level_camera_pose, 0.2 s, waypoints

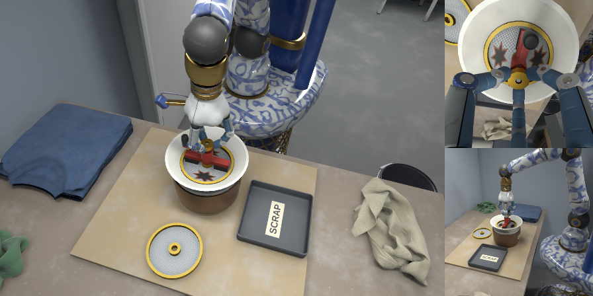R -17 503 443, 0 100 0, 54 0 84, 23, tips 0 -20 146, 16 9 145, -17 10 145. Base. Camera 1507, 3 76 65, 100 -4 0
R496626361500600500554500584023t500500500i500500500m500500500 B500500500

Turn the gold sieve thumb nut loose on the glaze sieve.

R496625361500600500535500594008t500514494i484489490m519492490
